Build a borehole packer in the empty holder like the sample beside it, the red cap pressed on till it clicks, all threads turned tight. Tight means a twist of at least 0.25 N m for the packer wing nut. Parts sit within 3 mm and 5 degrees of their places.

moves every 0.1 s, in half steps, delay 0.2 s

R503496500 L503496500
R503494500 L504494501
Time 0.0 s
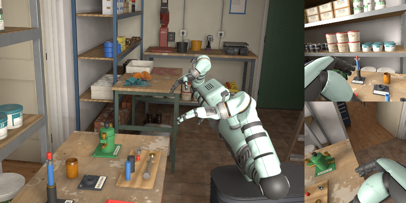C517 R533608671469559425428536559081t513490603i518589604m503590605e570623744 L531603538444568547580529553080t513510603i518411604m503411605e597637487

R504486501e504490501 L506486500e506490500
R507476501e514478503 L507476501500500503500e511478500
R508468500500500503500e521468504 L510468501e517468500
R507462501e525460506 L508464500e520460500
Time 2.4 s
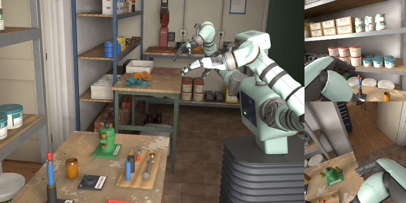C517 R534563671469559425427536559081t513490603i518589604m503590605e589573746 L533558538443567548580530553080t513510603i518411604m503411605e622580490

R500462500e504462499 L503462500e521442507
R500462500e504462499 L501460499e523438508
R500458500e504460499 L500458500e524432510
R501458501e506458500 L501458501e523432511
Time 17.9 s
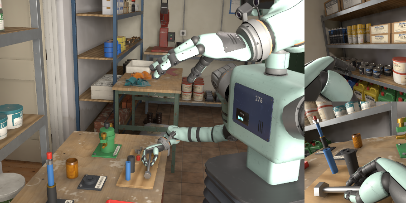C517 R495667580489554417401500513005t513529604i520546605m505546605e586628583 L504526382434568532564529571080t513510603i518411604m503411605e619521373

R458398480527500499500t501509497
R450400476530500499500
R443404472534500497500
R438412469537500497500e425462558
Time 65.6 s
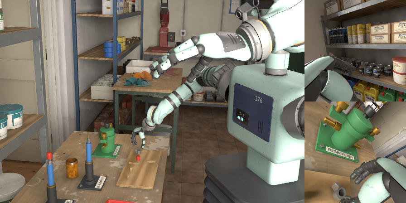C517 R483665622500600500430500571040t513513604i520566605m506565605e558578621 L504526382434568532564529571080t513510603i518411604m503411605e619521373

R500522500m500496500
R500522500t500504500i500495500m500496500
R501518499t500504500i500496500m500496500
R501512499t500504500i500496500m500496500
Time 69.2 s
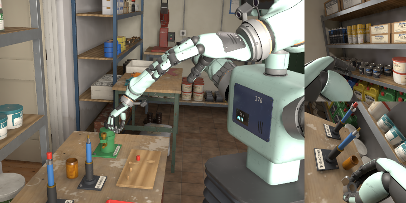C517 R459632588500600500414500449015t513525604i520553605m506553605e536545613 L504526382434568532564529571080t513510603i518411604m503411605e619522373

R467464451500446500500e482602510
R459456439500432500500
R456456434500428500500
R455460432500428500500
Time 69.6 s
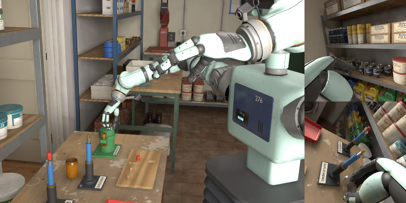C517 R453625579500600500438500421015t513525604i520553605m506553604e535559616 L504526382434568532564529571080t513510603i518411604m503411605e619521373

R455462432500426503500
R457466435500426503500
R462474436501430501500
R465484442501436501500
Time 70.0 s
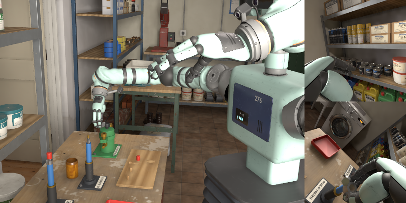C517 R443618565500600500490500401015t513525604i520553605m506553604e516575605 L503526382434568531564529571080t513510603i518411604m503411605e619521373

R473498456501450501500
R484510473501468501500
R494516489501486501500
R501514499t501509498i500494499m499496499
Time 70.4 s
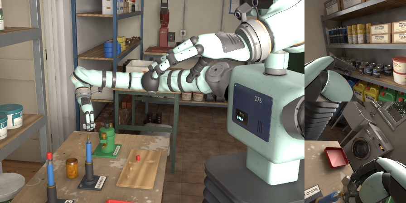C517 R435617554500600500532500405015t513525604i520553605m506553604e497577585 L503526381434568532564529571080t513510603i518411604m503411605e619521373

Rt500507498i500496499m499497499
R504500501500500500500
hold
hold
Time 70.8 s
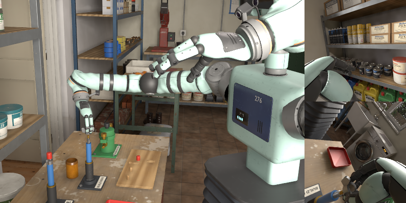C517 R435620553500600500536500407016t513525604i520553605m505553605e495578581 L503526382434568532564529571080t513510603i518411604m503411605e619522373

R501498501
R501502504499500499500
R503506503
R503510500
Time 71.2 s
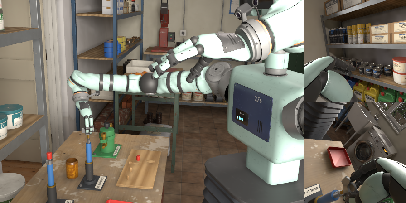C517 R435620553500600500536500407016t512525604i520553605m505553605e495578581 L503526382434568532564529571080t513510603i518411604m503411605e619521373

R501518501
R501524501
R503526500
R503524500
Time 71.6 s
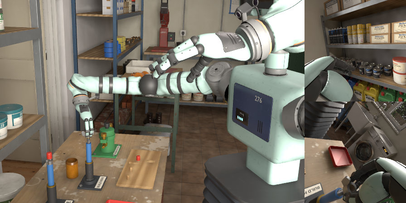C517 R435624553501600500536499407016t512525604i520553605m505553605e495579580 L503526382434568532564529571080t513510603i518411604m503411605e619522373

R503512500
hold
hold
R503498500501548501500
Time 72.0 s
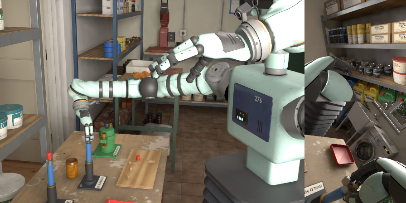C517 R435629553501600499536499407016t512525604i520553605m505553605e495582578 L503526382434568532564529571080t513510603i518411604m503411605e619521373

R503500500501596501500
R504498504499612501500t502508498i499496499
R503498503499614501500t503509498m500495498
R503496500499614501500t504510497i499496499e558464566
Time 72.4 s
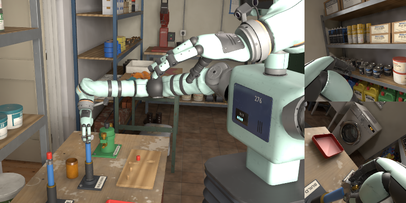C517 R435629553501600501491501400015t511525604i520552605m505554605e503584589 L503526381434568532564529571080t513510603i518411604m503411605e619522373

R501496499497612503500t504510498m500494498
R501498496497608503500
R501498496499604501500
R501498499499606501500
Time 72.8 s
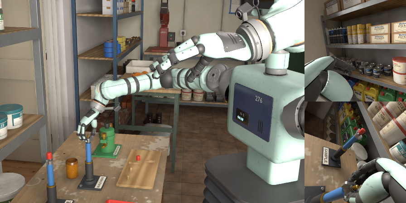C517 R435629554501600501419501441014t512526604i520552605m505553605e515577604 L504526382434568532564529571080t513510603i518411604m503411605e619521373

R501496501500610503500
R501496501500614503500
R500498500501614501500
R500498500500614500500
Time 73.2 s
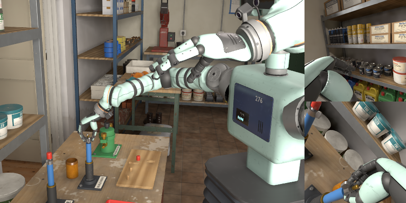C517 R435629553500600500402500519014t512526604i520552605m505553605e513576602 L504526382434568532564529571080t513510603i518411604m503411605e619521373

R501496501500610500500
R503496500503574500500
hold
R503496500501506499500
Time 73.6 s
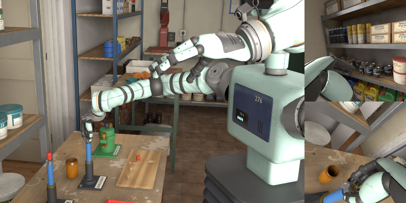C517 R435629553499600500446500584014t512526604i520552605m505553605e502582589 L503526381434568532564529571080t513510603i518411604m503411605e619521373

R503496503
hold
hold
hold
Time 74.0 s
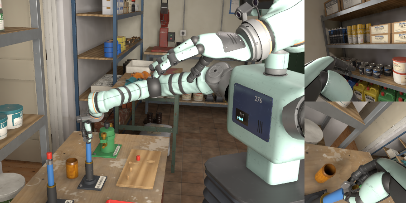C517 R435629553500600501452499587014t512526604i520552605m505553605e499582586 L504526382434568532564529571080t513510603i518411604m503411605e619522373

Rt502506499i499497499m500497499
R501492501496500499500t500501500i500499500m500499500
R499478504477500489500t500499500i500501500m500501500
R496466504462492476500t500499500i500502500m500502500
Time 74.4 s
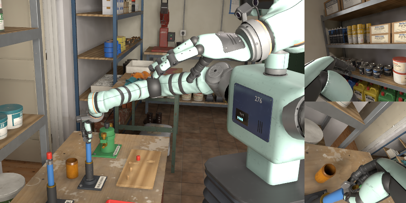C517 R435629553500600500451500587015t512525605i520552605m505554605e499582585 L503526381434568532564529571080t513510603i518411604m503411605e619521373

R497464500472456480500t500499500i500503500m500502500
R500470497490416493500t500495500i500506500m500506500
R501478496499398499500t501494500i500506500
R503486497500394500500
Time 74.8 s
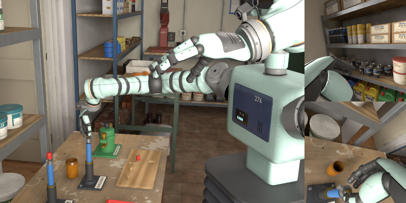C517 R434623553515597483434523572019t512524605i520555605m505556605e501580589 L503526382434568532564529571080t513510603i518411604m503411605e619522373

R504494496500394500500m501501500
R506496497500394500500
R504498499500394500500e513520504
R506498500500396500500
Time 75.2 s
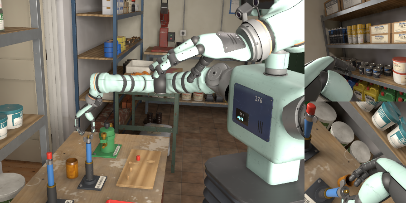C517 R435621552523597500403523503029t513519605i520560605m505560605e507581595 L504526382434568532564529571080t513510603i518411604m503411605e619522373

R507498499500396500500
R508498500500394500500
R507496501500394500500e476514468
R507496501500394500500
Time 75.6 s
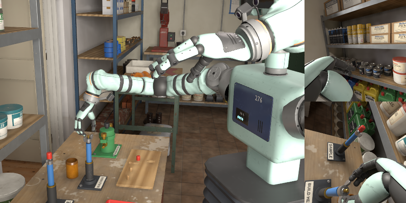C517 R435621553517597516430523432029t513518605i520560605m506560605e508585595 L503526382434568532564529571080t513510603i518411604m503411605e619521373

R506498500500394500500
R504500501501402501500
R504514501501440501500
R504528501500486500500
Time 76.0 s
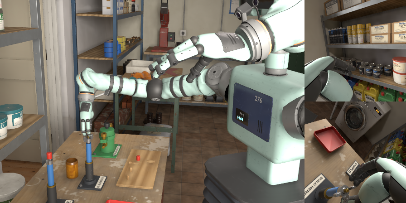C517 R436621553500598522500522402029t513518605i520560605m506560605e502586587 L503526382434568532564529571080t513510603i518411604m503411605e619521373

R503528500501542499500
R500516500503586500500
R497504500501602501500
R497498500500606503500e531508534
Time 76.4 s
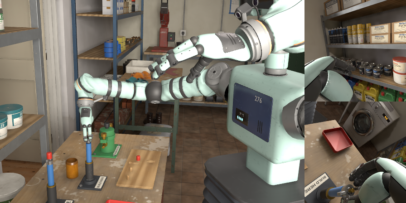C517 R436627553502597523495523403029t513518605i520560605m506560605e501588585 L503526381434568532564529571080t513510603i518411604m503411605e619521373

R497498500499606501500
R496498501499606501500m499500500
R496498501499606501500t501501500
R497496503499604501500
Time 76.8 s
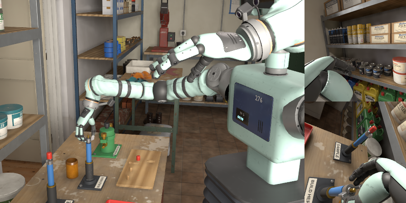C517 R435627553518597515426523436030t512518605i520560605m506560605e508589593 L504526382434568532564529571080t513510603i518411604m503411605e619521373

R500496503500604500500e492490497
R500498503500606500500
R499498504500606500500t501501499
R500496506500606500500
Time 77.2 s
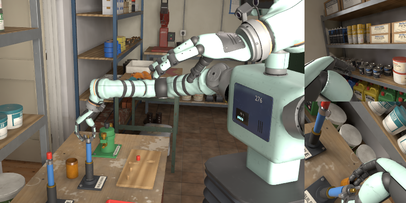C517 R435627553523597498403523508030t512518605i520560605m505561605e508586595 L503526382434568532564529571080t513510603i518411604m503411605e619521373

R501496504501606501500m500499500
R501494504501592501500
R501486501500514500500t501502500e496502493
R501480496499432501500
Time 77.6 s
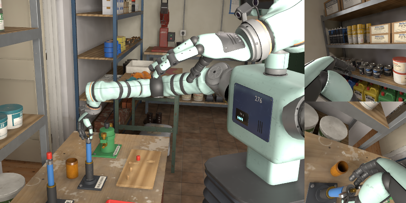C517 R434627553515597483438523575030t512518604i520560605m505561605e503584590 L503526382434568532564529571080t513510603i518411604m503411605e619521373

R504474496499396501500t501501500
R506472497500390500500t500499501
R504478499500388500500
R503486497500388500500
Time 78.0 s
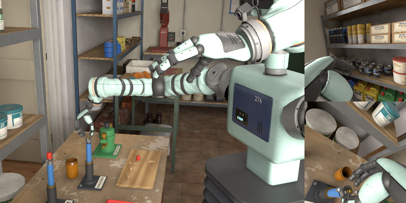C517 R434623553521597492410523538028t513520604i520560605m505560605e505584592 L503526382434568532564529571080t513510603i518411604m503411605e619522373

R504492496500390500500
R506496497499388499500e499520490
R506498500499388499500
R507498501500388500500
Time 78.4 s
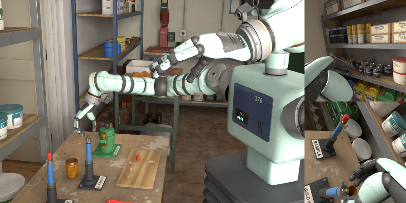C517 R435621552521597510412523458029t513518605i520560605m505560605e508585595 L503526382434568532564529571080t513510603i518411604m503411605e619521373

R507496501499388501500
R507496501500388500500
R507496501501388501500
R506496503500390500500
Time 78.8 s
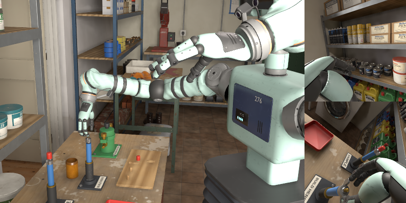C517 R436621553506597521475522406029t513518605i520560605m505560605e504587590 L503526382434568532564529571080t513510603i518411604m503411605e619522373

R504498504500390500500
R504500504501396501500
R503514503503436500500
R503528503503486500500e497520480
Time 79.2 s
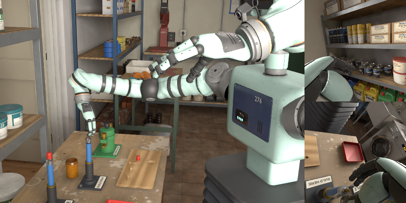C517 R436621554488598518553522418029t513518605i520560605m505560605e496584580 L503526382434568532564529571080t513510603i518411604m503411605e619522373

R503526500501544501500e514532506
R503516497500590500500e528532531
R501506499500610500500e535526544
R499500499500612500500
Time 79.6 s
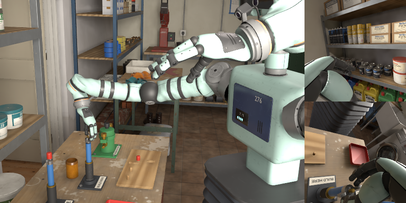C517 R436626553489597520549523416029t513518605i520560605m505560605e496587577 L503526381434568532564529571080t513510603i518411604m503411605e619522373

R496498499501612501500t501501499
R496498499501614501500
R496496499499614501500e533508538
R497496500499612501500
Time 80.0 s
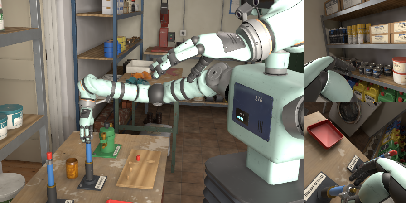C517 R436627553508597523469524408030t512518605i520560605m505560605e503591586 L503526382434568532564529571080t513510603i518411604m503411605e619521373

R497496503499612501500
R497496503500612503500t501501500e509494511
R499498501500612503500
R500498503499610501500m500499499
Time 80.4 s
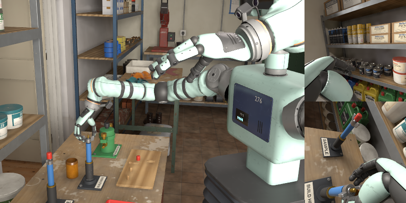C517 R435627553522597509410523463030t512518604i520560605m505561606e509590594 L503526382434568532564529571080t513510603i518411604m503411605e619522373

R499496504500612500500
R500496506500612500500
R500496506500612500500
R501496504500604500500
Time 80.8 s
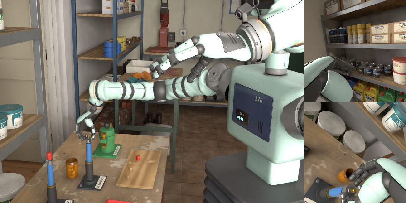C517 R434627553521597490413523543030t512518604i520560605m506560605e507588592 L503526382434568532564529571080t513510603i518411604m503411605e619521373

R503496503501564501500t501502501
R501496501501522501500
hold
hold
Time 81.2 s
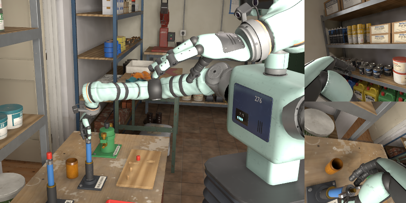C517 R434627553511597481452522585030t512518605i520560605m506560605e501585586 L503526381434568532564529571080t513510603i518411604m503411605e619521373

R503490500499454501500
R503482497499406501500t502502499m500499500e527514530
R504474496500390500500t501500499e530514530
R504472496500388500500t500499499m500500501
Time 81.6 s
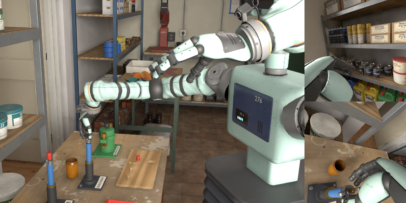C517 R434626553515597484433523571028t513519605i520560605m505560605e502586588 L503526381434568532564529571080t513510603i518411604m503411605e619521373

R504480496500388500500
R506488497500388500500t499499500
R506492497500388500500e506514500
R504496499500388500500e496516487
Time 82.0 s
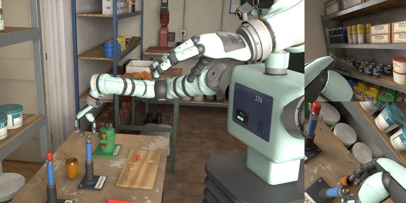C517 R435622552523597501403523497028t513519604i520560605m506560606e508588593 L504526382434568532564529571080t513510603i518411604m503411605e619521373

R506498500500388500500
R508498500500386500500
R508496503500386500500e469500463
R507496501500388500500
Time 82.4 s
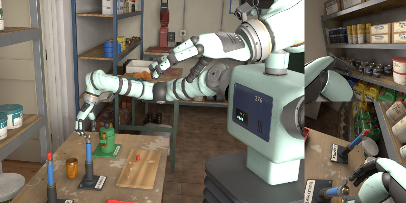C517 R435621553514597517438523425029t513519604i520560605m505560606e507590592 L503526382434568532564529571080t513510603i518411604m503411605e619521373

R506496503501388501500
R504496504501388501500
R506496503501388499500
R504500504503396500500
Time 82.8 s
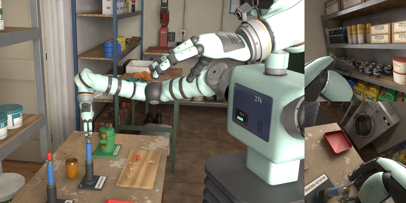C517 R436621553496598522517522404029t513519604i520560605m505560606e500588584 L503526382434568532564529571080t513510603i518411604m503411605e619521373

R503514503501436501500
R503528503500486500500
R503528500501544499500
R501516499501592501500
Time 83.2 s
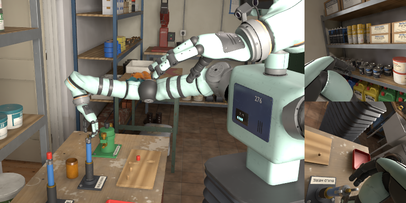C517 R436624554484598516568522431029t513519604i520560605m505560606e494584576 L503526381434568532564529571080t513510603i518411604m503411605e619522373

R500506497501610501500
R500500497500612500500
R499496499499614501500m500500499
R496496499499614501500
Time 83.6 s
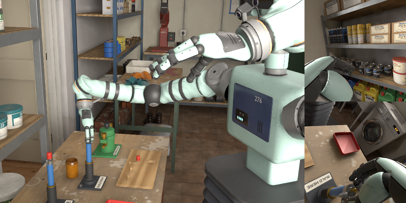C517 R436628553498597523512523403029t512518604i520560605m506560606e499590581 L503526382434568532564529571080t513510603i518411604m503411605e619522373

R496498499499612501500
R497498500499612501500t501501500
R497496503499612501500t502501500m499499500
R497496503500612500500
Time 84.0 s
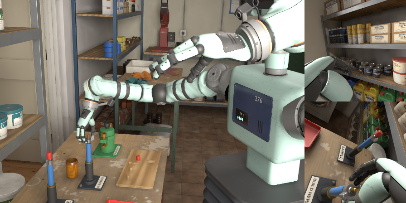C517 R435628553516597517434523428030t512518604i520560605m506561605e507591591 L503526382434568532564529571080t513510603i518411604m503411605e619521373

R497496503500612500500e497490500
R499496504500612500500
R500498503501612501500
R501498504500614503500m500498500
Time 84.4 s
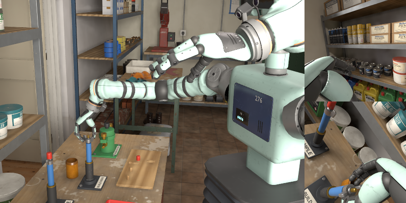C517 R435628553523597500403523502030t513518604i520560605m505561605e509589594 L503526382434568532564529571080t513510603i518411604m503411605e619521373

R501496504499614501500
R501494504500598500500
R501488501501518501500
R503480497500434500500
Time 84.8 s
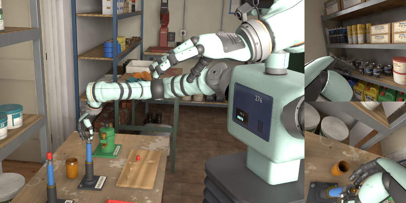C517 R434628553515597483437523574029t513518604i520560605m505560605e504586589 L503526382434568532564529571080t513510603i518411604m503411605e619521373

R503474497499396499500e526510528
R504470499499388501500t499500500m500501500e524508527
R504478496499388501500e520510520
R504486496500388500500e514512508
